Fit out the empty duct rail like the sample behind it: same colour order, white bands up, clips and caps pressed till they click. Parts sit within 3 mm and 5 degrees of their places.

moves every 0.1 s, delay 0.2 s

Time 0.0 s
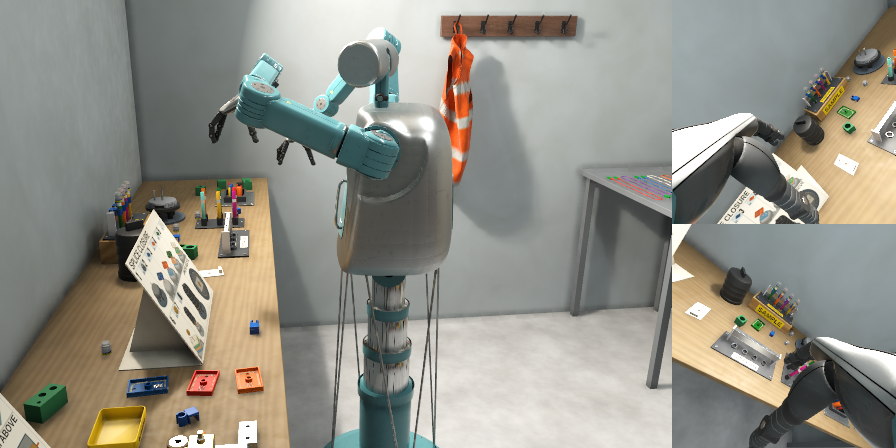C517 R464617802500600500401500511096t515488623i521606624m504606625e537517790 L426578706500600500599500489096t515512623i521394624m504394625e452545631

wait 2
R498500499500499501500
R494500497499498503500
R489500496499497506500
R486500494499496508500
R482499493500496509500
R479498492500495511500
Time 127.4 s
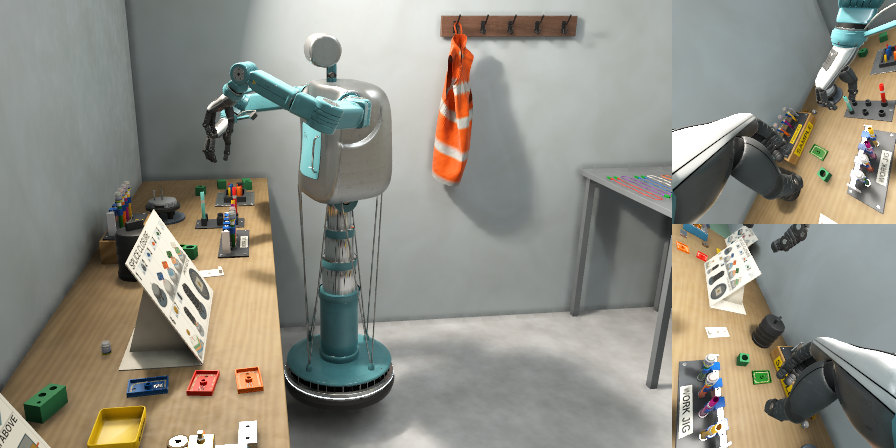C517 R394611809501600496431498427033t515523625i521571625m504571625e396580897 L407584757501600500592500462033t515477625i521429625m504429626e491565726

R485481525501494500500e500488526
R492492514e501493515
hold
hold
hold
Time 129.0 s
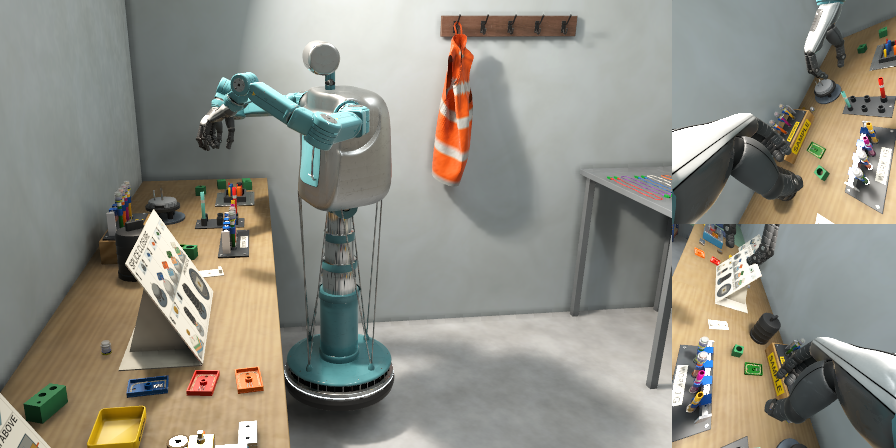C517 R386608822501600497439498421033t515523625i521571625m504571625e394586912 L407594757500600500592500462033t515477625i521429625m504429626e488578726

R500522500e496526498 L500522500e496527498
R499522500e496527497 L500523500e496527498
R499520500e496525497 L500521500e496525498
R500520500e496525497 L500520500e496524498
R501520500e496524497 L500520500500500499500e495524498
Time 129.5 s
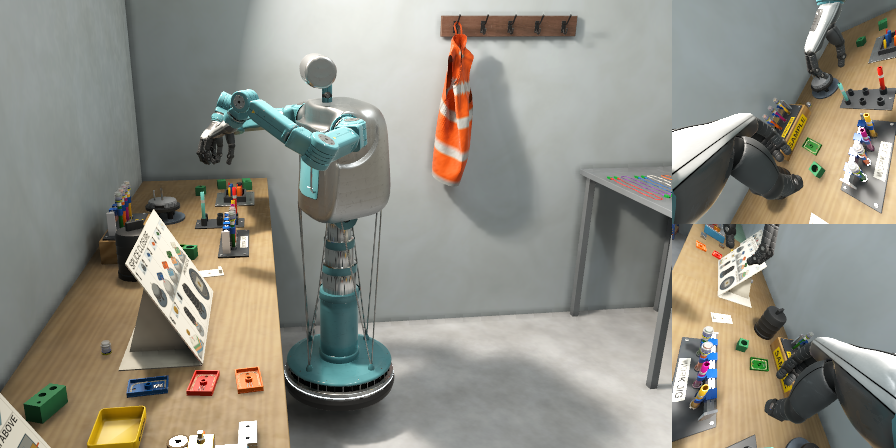C517 R386620822502600497439499421033t515523625i521571625m504571625e392600910 L407606757500600500592500462033t515477625i521429625m504429626e487593725

R500520500e495524497 L500520500e495523498
R499521500e495525497 L500521500e496525497
R500522500e495526496 L500522500e496526497
R500522500e495526496 L499522500e496526497
R500522500e495526496 L500522500e496526497
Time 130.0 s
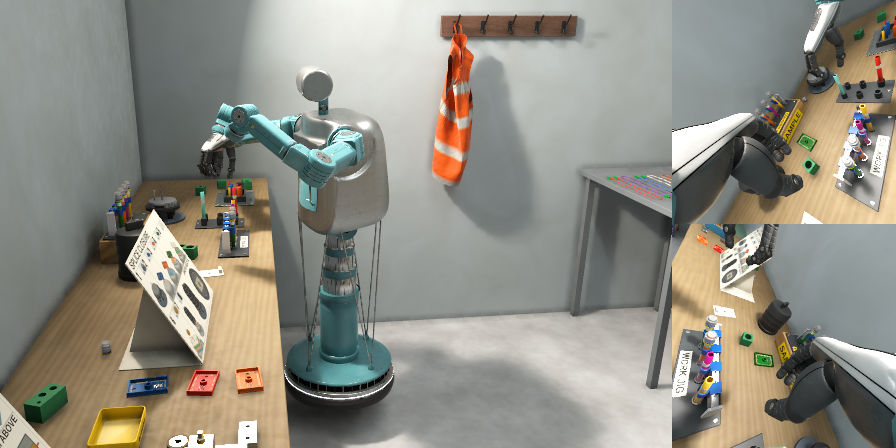C517 R386631822502600497439499421033t515523625i521571625m504571625e389614909 L407617757501600500592499462033t515477625i521429625m504429626e484606723

R500521500e495526496 L500521500e496526497
R500520500e495525496 L500520500e495525497
R500520500e494524496 L500519500e495524497
R500521500e494525495 L500521500e495525497
R500521500e494526495 L500521500e495526497
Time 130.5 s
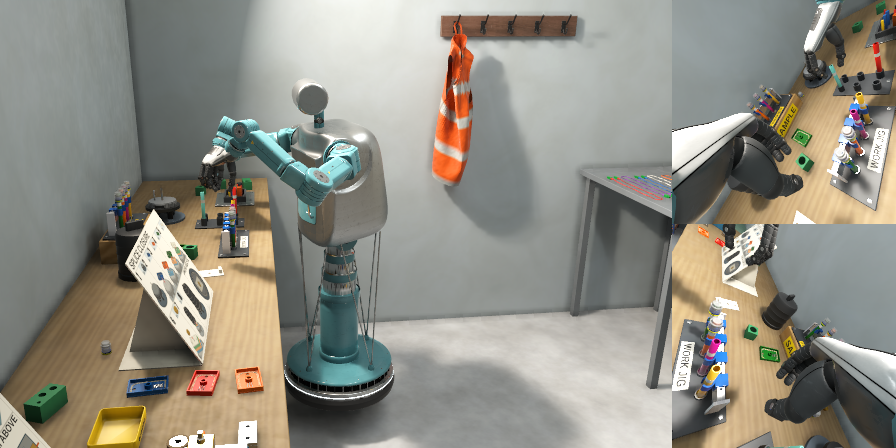C517 R386643822502600497439499421033t515523625i521571625m504571625e387628907 L407629757501600500592499462033t515477625i521429625m504429626e482620722

R501520500e494525495 L500520500e495525497
R501519500e494524494 L500519500e495525497
R500517500e493523494 L501517501e494524497
R500513500e493521493 L501512501e493521497
R501507500e496514493 L501507501500500501500e494515499
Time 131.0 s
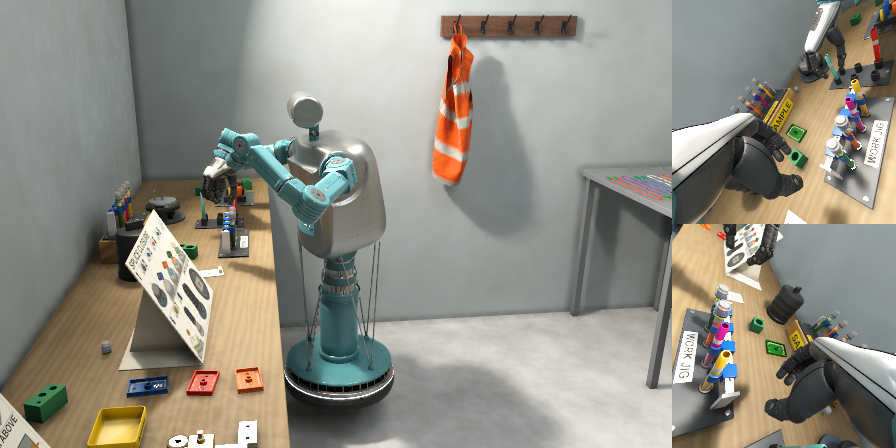C517 R386654822502600497439499421033t515523625i521571625m504571625e383642905 L407640757501600500592499462033t515477625i521429625m504429626e479634720

R501502501500500501500e499507496 L501502500e497507500
R501500501 L501500500
hold
hold
hold
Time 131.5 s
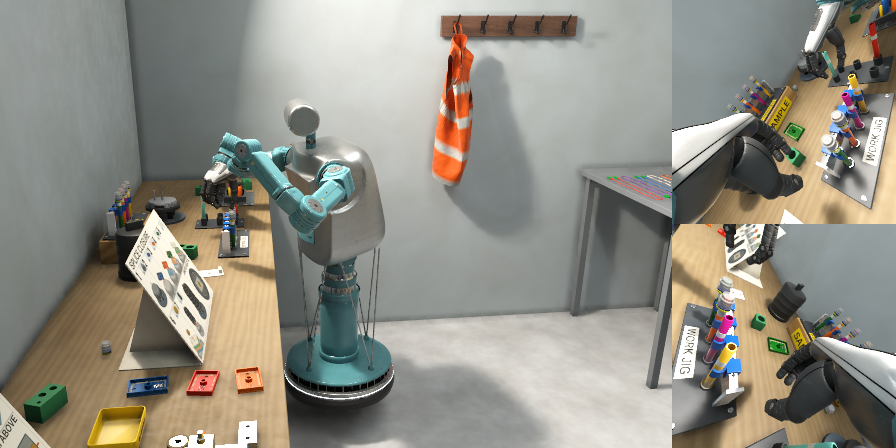C517 R387657822501600497439498421033t515523625i521571625m504571625e381648902 L407643757500600500592500462033t515477625i521429625m504429626e477640719

R484500502500502500500
R465500505501504500500
R447501507501505500500
R436502509501506500500
R430504510501507500500
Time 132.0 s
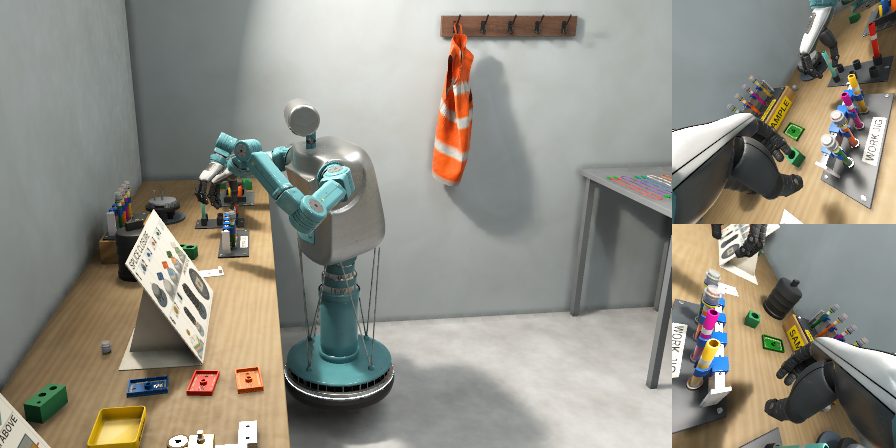C517 R379657823501600498436499423033t515523625i521571625m504571625e381648904 L407643757500600500592500462033t515477625i521429625m504429626e477640719

R429506510501508501500
R429509510500508501500
R430513509500507501500
R433521509501507501500
R440528508501507501500
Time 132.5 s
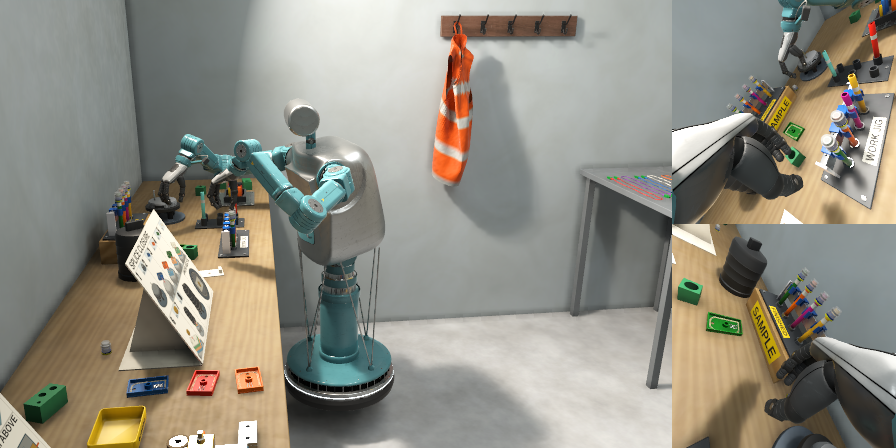C517 R343660828501600499427500432033t515523625i521571625m504571625e381646906 L407643757500600500592500462033t515477625i521429625m504429626e477640719

R459532505
R478532503500502502500
R492524501
R498514500500501501500
R500506499
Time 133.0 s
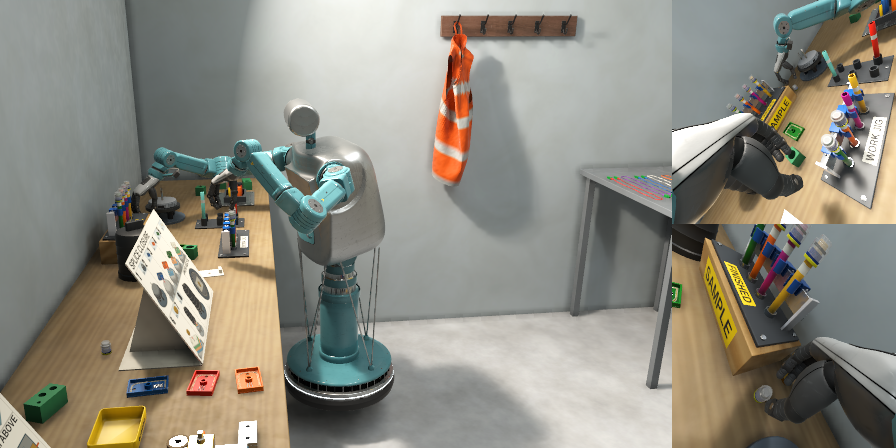C517 R317674832501600500421501439033t515523625i521571625m504571625e381647899 L407643757500600500592500462033t515477625i521429625m504429626e477640719

R501503499
hold
R500501500
hold
hold
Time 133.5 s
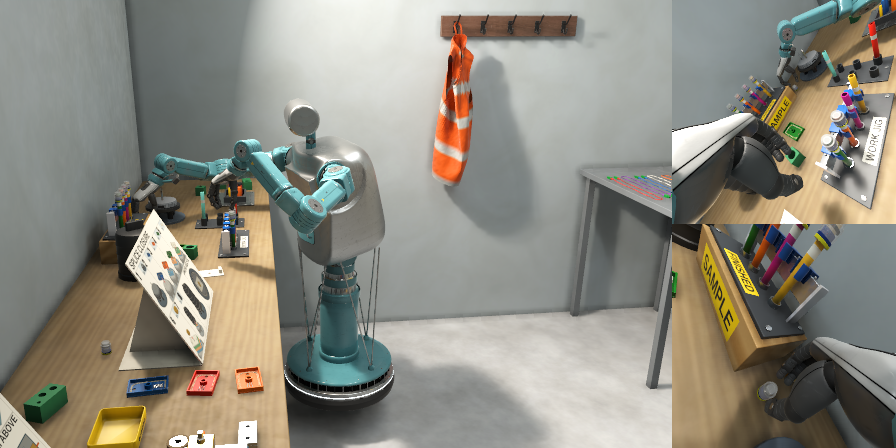C517 R317678832500600500421500439033t515523625i521571625m504571625e382649899 L407643757500600500592500462033t515477625i521429625m504429626e477640719

R499501497
R497503495
R498507496
R499510498e501502501
R500511500e500503503
R500510501t500504500i500497500m500497500e501504503
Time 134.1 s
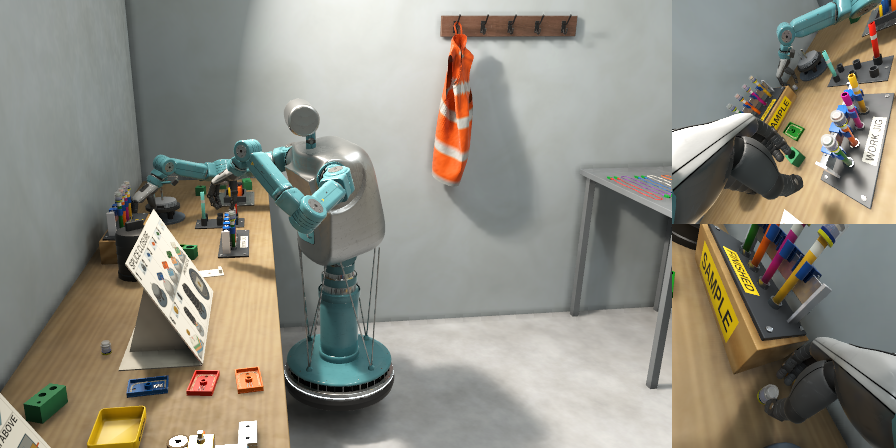C517 R316679831500600500421500439033t515523625i521571625m504571625e382649897 L407643757500600500592500462033t515477625i521429625m504429626e477640719

R500508500t500506500i500495500m500495500
R500504499t500506500i500495500m500495500
Rt500506500i500495500m500495500
R500501500t500505500i500495500m500495500
Rt500505500i500495500m500495500
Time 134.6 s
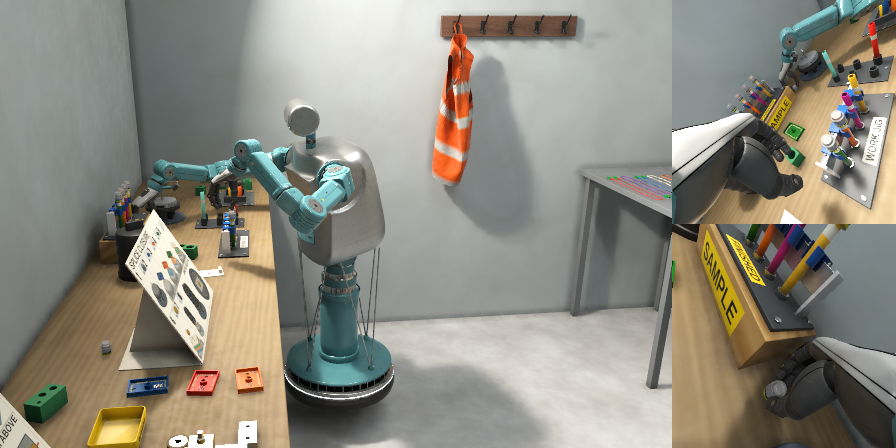C517 R316684831500600500421500439024t515528625i521567625m504567625e382650898 L407643757500600500592500462033t515477625i521429625m504429626e477640719

Rt500500499i500500499m500495500
Rt501503499i500498499m500499500
Rt501508498i500495499
R500498500t501511498i499493499m500499499 L500498499
R500486500 L497488493502503504500
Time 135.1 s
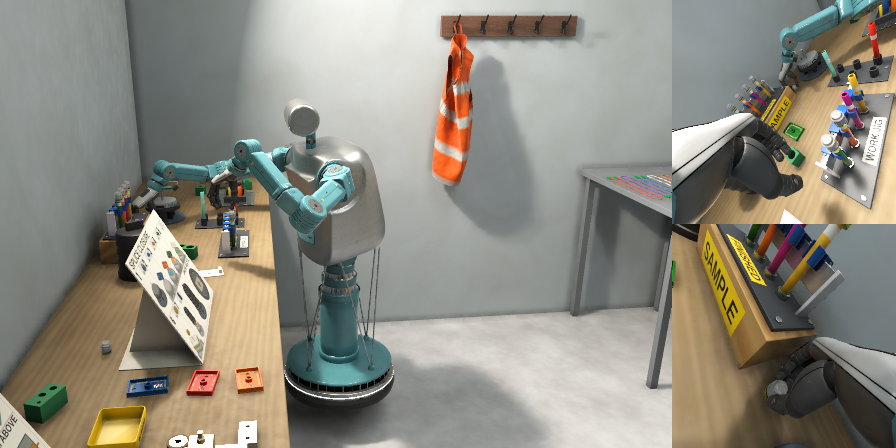C517 R316684831500600500421500439019t515529625i521564625m504562626e382651898 L407643757500600500592500462033t515477625i521429625m504429626e477640719

R501471501500499500500m501497499 L494475486504505509500
R509457504500497500500i500493498 L491460477507507514500
R517451509500495500500 L488450471509510518500
R525448515500492500500i500492498 L486446468510511520500
R531447519500490500500t501511497m500496498 L485448468511511519500
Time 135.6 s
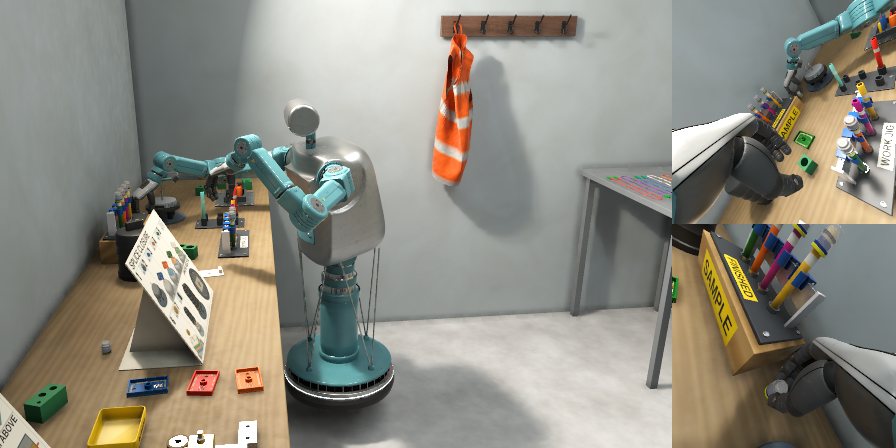C517 R317673831500600500422500438017t515531625i521564626m504562626e381646899 L404633752489599507589513456033t515477625i521429625m504429626e478639719

R535448521500489500500e500482526 L487460473510509516500
R536452521500489499500 L490475479508507512500
R532465518500490499500 L495489488505504507500
R524479514500492499500 L498497496
R513491508
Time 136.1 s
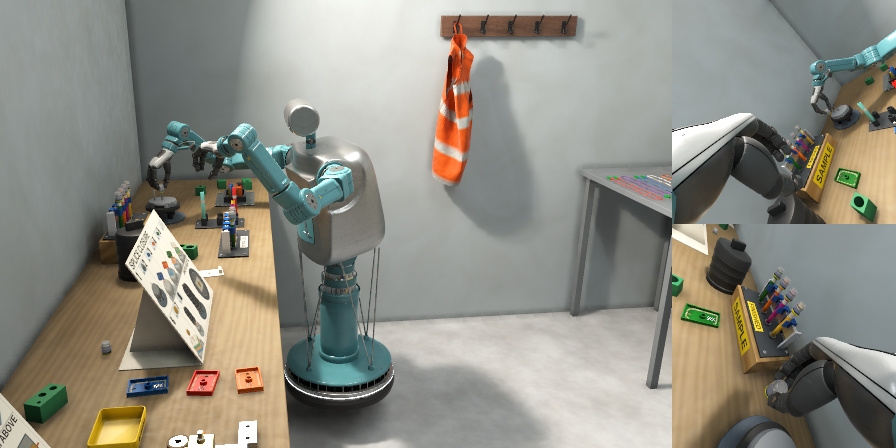C517 R334646841499600500434499425016t515531625i522563626m504562625e380637911 L396609737462588529570548447033t515477625i521429625m504429626e472634721

hold
hold
hold
hold
hold
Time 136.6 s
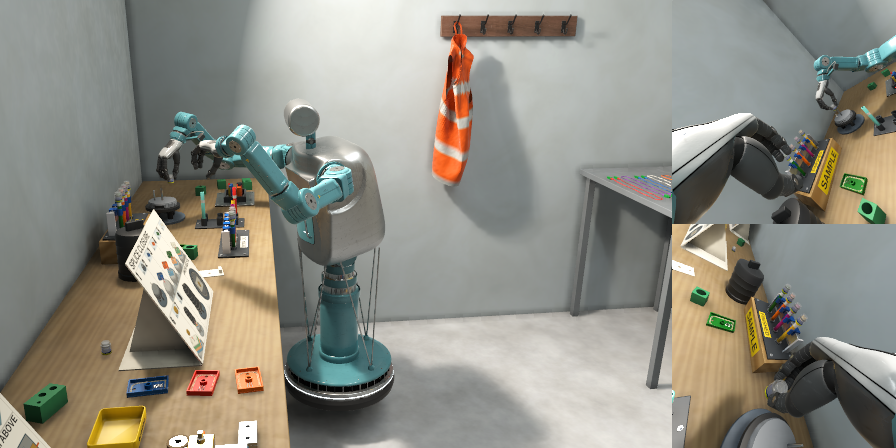C517 R340640845500600500439500421016t515531625i522563626m504562625e381636915 L396608736461587531569550447033t515477625i521429625m504429626e471634721

B500503499
B499507497
B498512494
L501500499 B498516492
B498521490
B497526488
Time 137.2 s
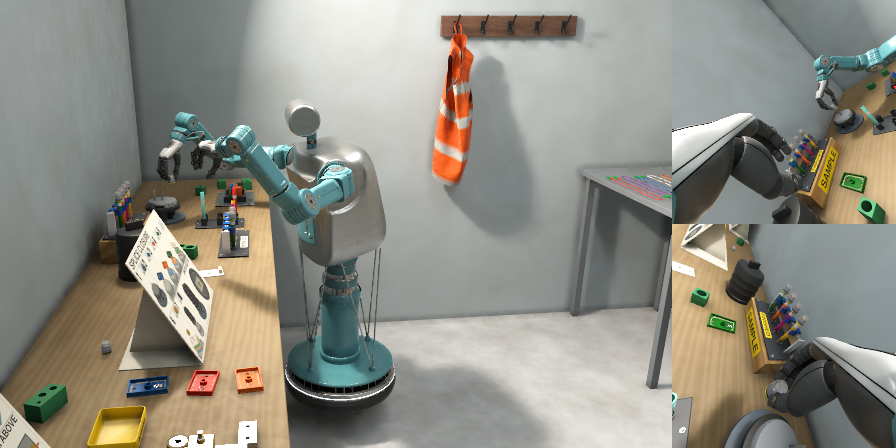C517 R342640844500600500438500421016t515531625i522563626m504562625e383636913 L396608735461587531568550447033t515477625i521429625m504429626e472634719

B496530486
B496534484
B496538482
R500500499 B496543480
B495546478
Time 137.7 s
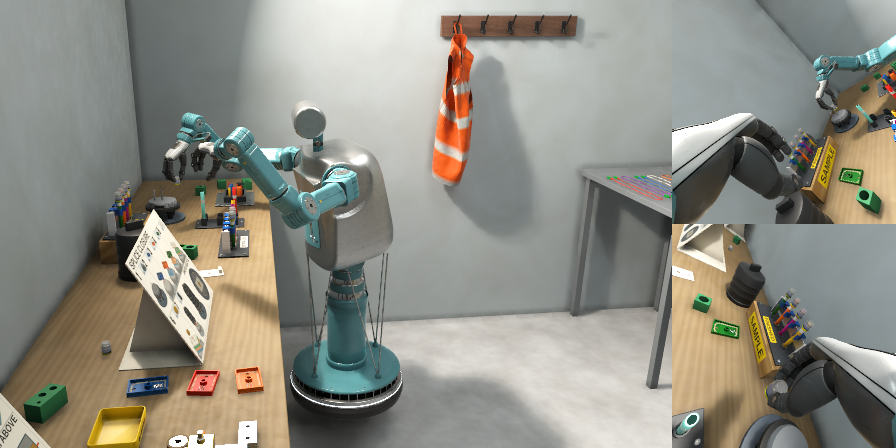C517 R349640839500600500434500424016t515531625i522563626m504562625e393636906 L398608727463587533566550443033t515477625i521429625m504429626e472634707

B495550477
B494553475
R500500500501500500500 B494556474
B494559472
B494562471
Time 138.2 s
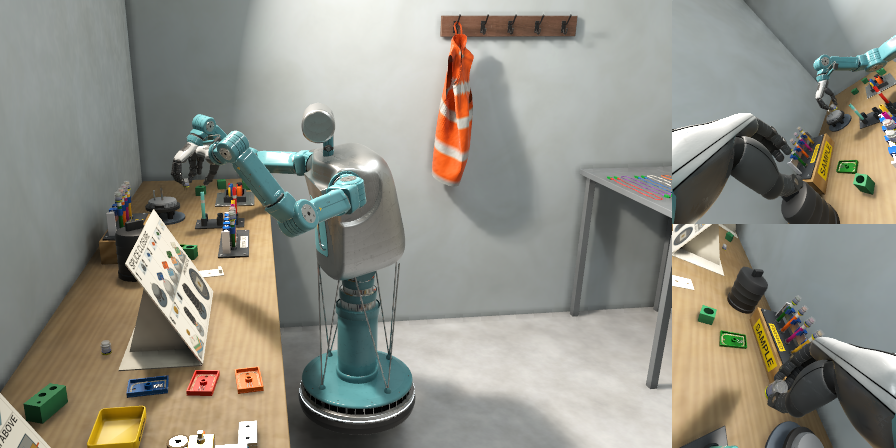C517 R360640828500600499428500430016t515531625i522563626m504562625e410636891 L399608713466587536560550438033t515477625i521429625m504429626e471634687

B494564470
R500500499 B494566469
B493568468
B493569467
B493570467
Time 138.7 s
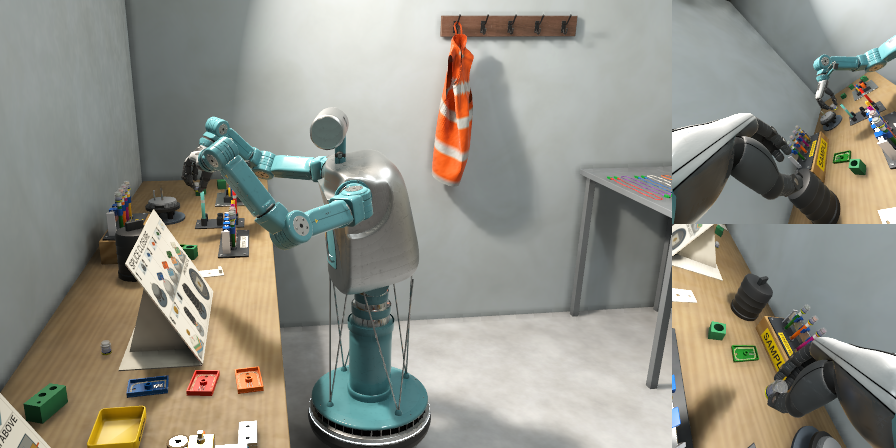C517 R373640813500600500421500439016t515531625i522563626m504562625e430636870 L399608694470587540553550431033t515477625i521429625m504429626e468634660

B493571467
B493572466
B493573466
B493573466
B493572466
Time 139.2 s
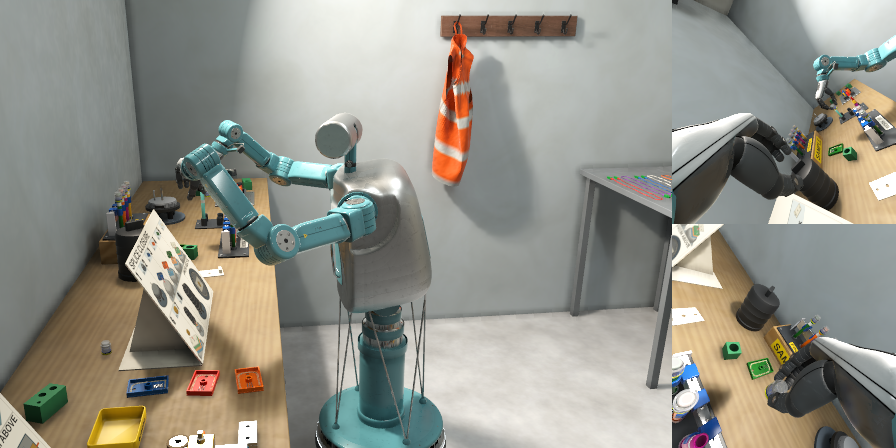C517 R386640794500600500413500450016t515531625i522563626m504562625e450636843 L396608673476587543543550425033t515477625i521429625m504429626e460634630

B494571466
B494570467
B493569468
B493567469
Rt502511497i499492497m500497499 B493565469
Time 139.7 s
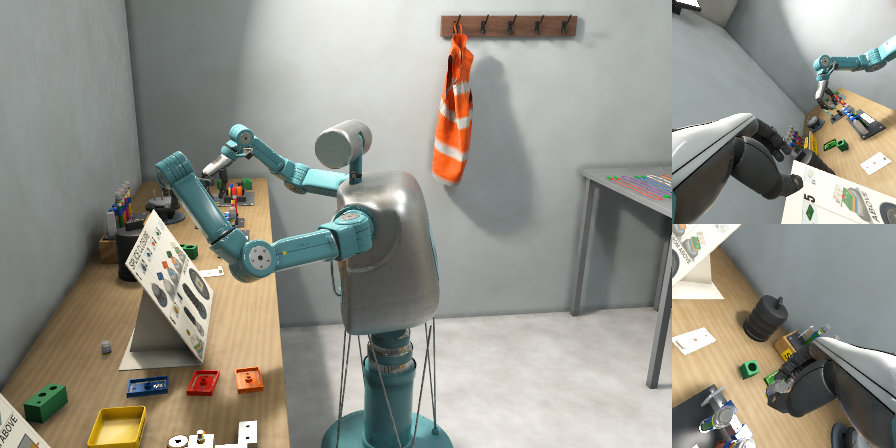C517 R397640774500600500408500462016t515531625i522563626m504562625e467636814 L390608652482587546533550420033t515477625i521429625m504429626e448634601

B494563470
B494561471
B494558473
B494555474
B495551476
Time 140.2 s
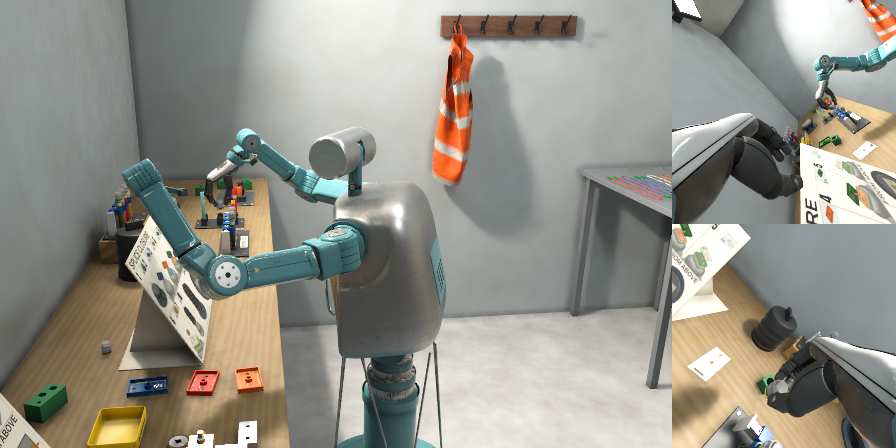C517 R404640754500600500404500473016t515531625i521563625m504562625e478636785 L383608634487587548523550417033t515477625i521429625m504429626e434634577

B495548477
B495545479
B495541481
B496536483
B497532485
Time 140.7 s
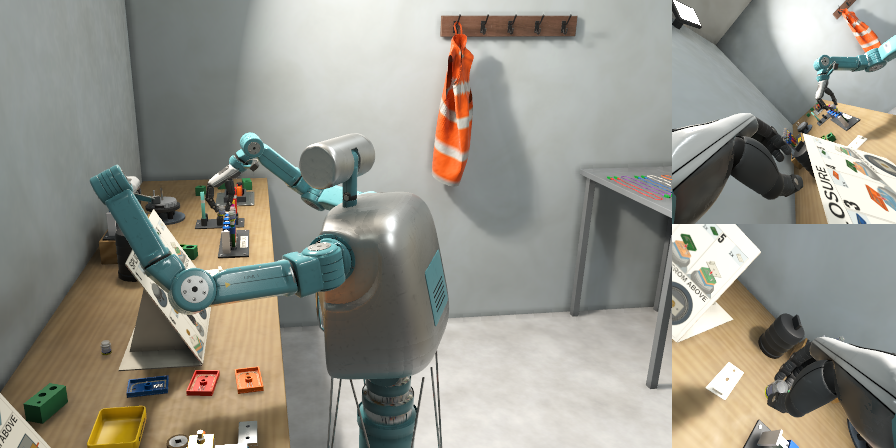C517 R408640738500600500402500482016t515531625i521563625m504562625e485636762 L376608621492587549515550415033t515477625i521429625m504429626e422634559

B497528487
B497524489
B498519491
B498514493
B499510495
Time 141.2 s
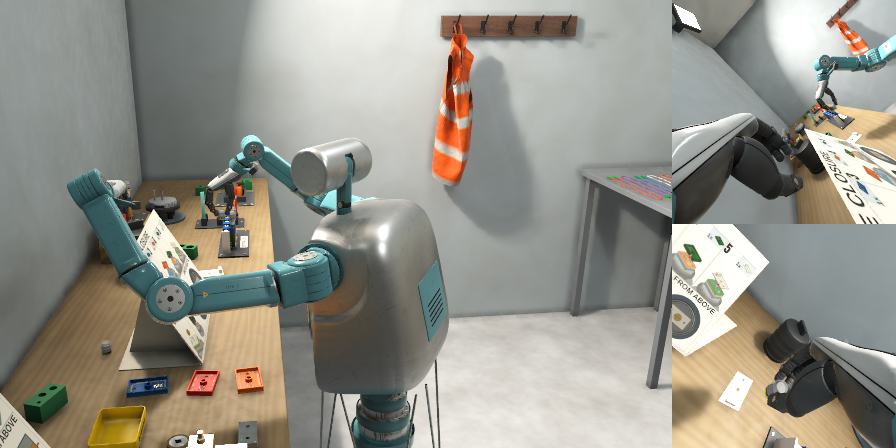C517 R409640728500600500401500488016t515531625i521563625m504562625e487636748 L371608612495587550511550414033t515477625i521429625m504429626e413634548

B499505497
hold
hold
hold
hold
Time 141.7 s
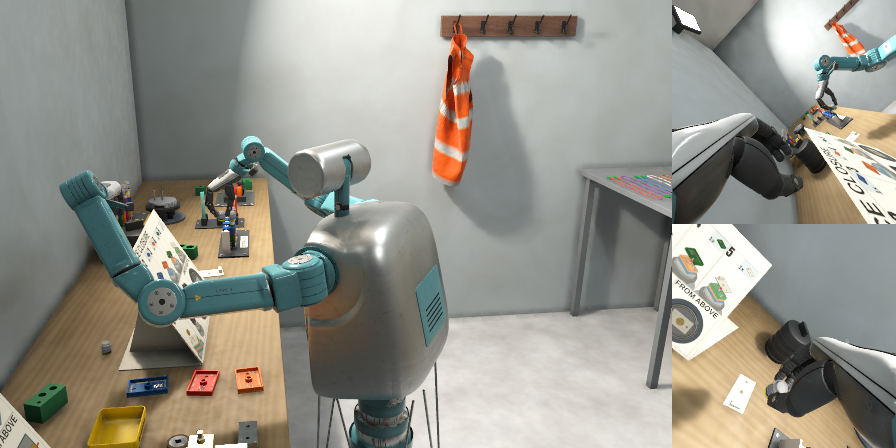C517 R410640726500600500401500490016t515531625i521563625m504562625e488636744 L370608611495587550509550414033t515477625i521429625m504429626e411634546

L497512496496502500500
L494526493491504499500
L491542489486506499500
L489554487483508500500
L489559486482508500500
